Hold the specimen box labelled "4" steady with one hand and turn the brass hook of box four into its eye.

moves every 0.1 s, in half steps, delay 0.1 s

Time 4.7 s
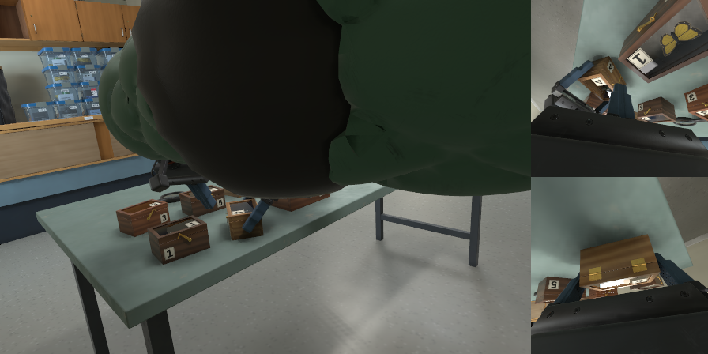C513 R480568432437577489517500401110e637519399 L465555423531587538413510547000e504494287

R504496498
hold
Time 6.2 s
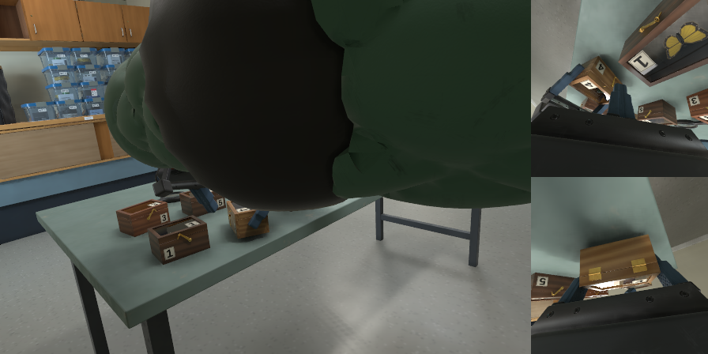C513 R482566430439577481530500405100e638519400 L466558424531587538412511547000e504495288

R511502491500490500500 L510532510
R508504494 L510524507e521528542
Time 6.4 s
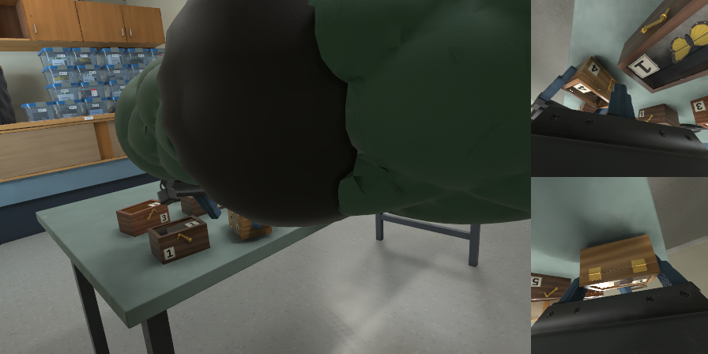C513 R483567429440577477535500406100e637520399 L467562425531587538412511547000e505497289

R507502496501498501500 L509516503e520520538
R506498497 L506502500
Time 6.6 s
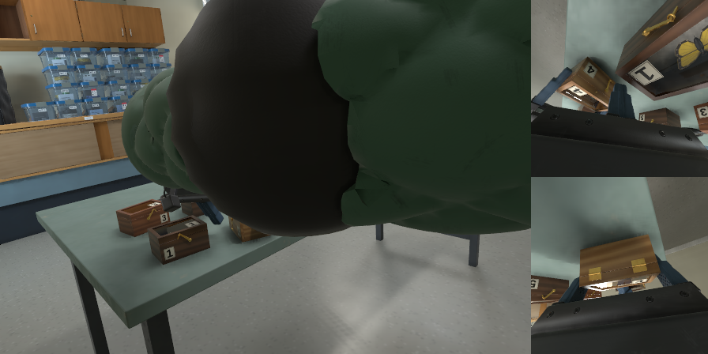C513 R483568429440577477536500407100e637520399 L467566426531587538412511547000e506499290

R506496500
hold
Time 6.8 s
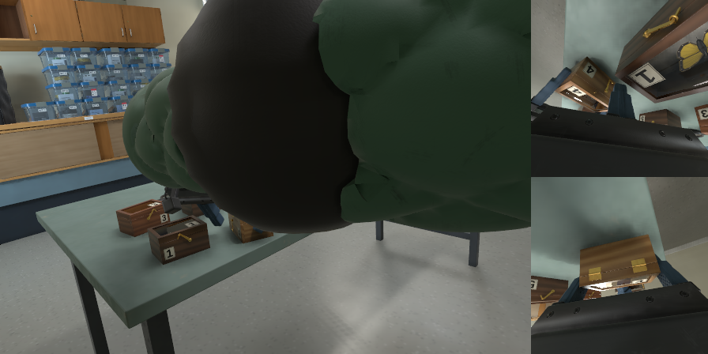C513 R483568428440577477537500407100e638521399 L468566426531587538412511547000e506499290

hold
hold
L520512491
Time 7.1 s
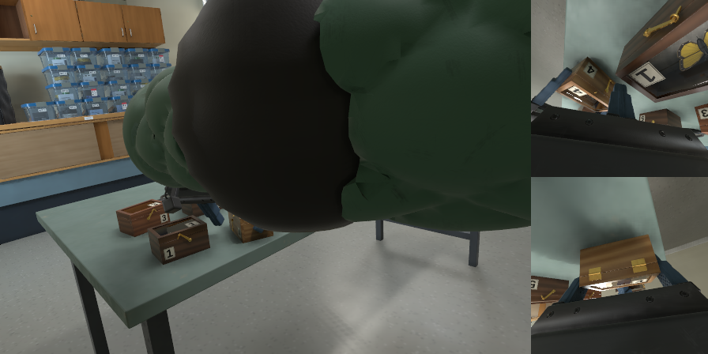C513 R483568429440577477537500407100e637521399 L468566426531587538412511547000e506499290

L534526485499502501500
L529522489
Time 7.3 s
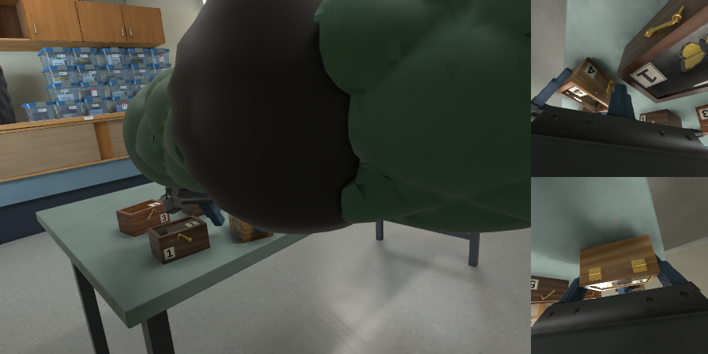C513 R483568429440577477537500407100e637521399 L469567426531587538412511547000e505499289

L516506504
L506500514
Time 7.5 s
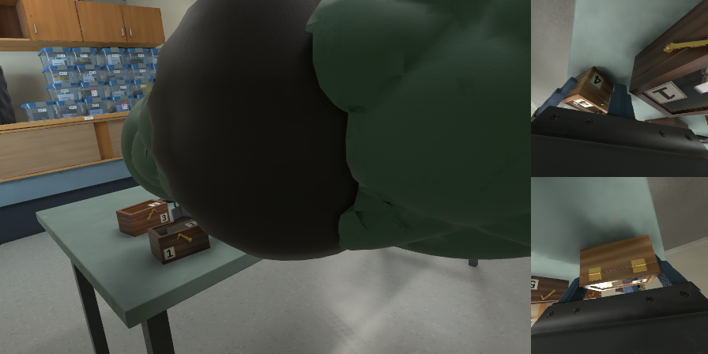C513 R483568429440577477537500407100e637521399 L472570424530588537413510547000e504500287

L500500514
L498498514
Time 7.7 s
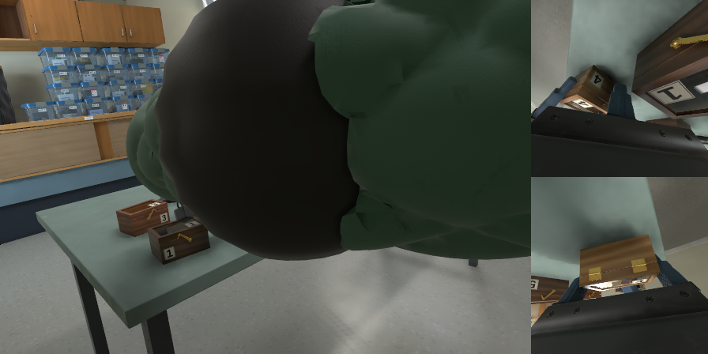C513 R483568429440577477537500407100e637521399 L472571426530588537413510547000e505501289

L496494516
L498488514
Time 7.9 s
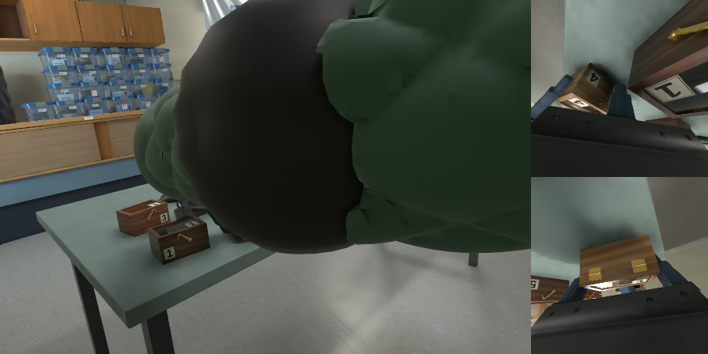C513 R483568429440577477537500407100e637521399 L472571427531588537413510547000e506501291

L499482510
L500478506
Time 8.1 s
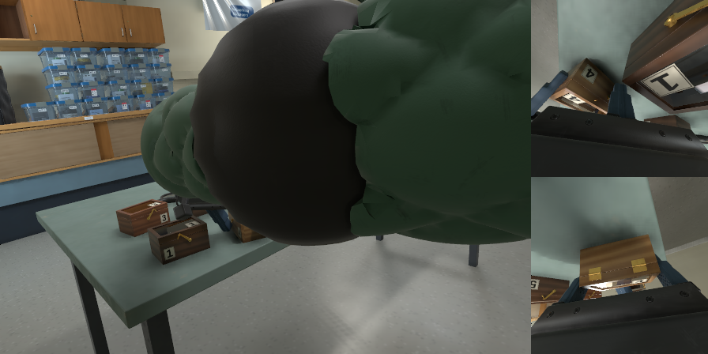C513 R483568429440577477536500407100e637521399 L471571429531588537413511547000e507501293

L502476504
L504476498
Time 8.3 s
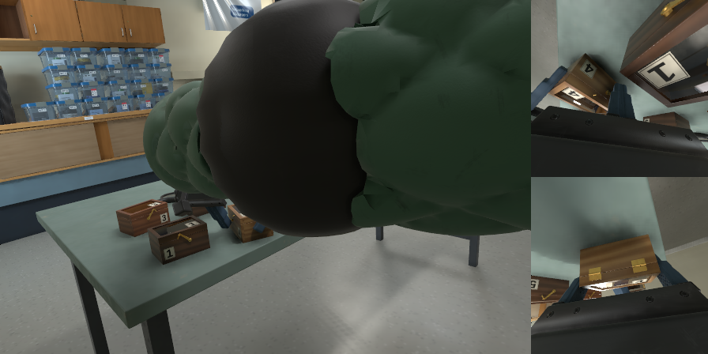C513 R483568429440577477537500407100e637521399 L471569430531588537413511547000e508501294

L507478496
L508480491e511502521
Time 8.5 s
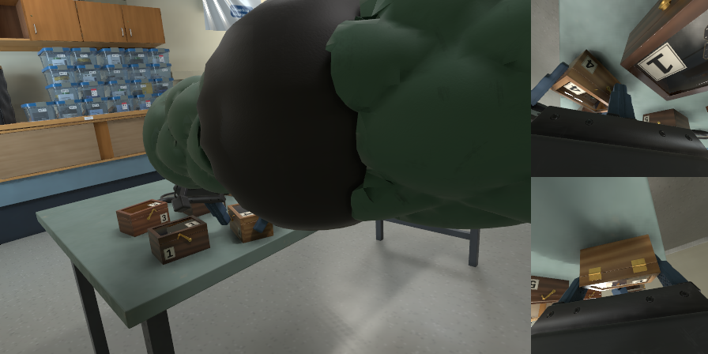C513 R483568429440577477537500407100e637521399 L471567430530588537413510547000e507500294

L510482487
L509486484
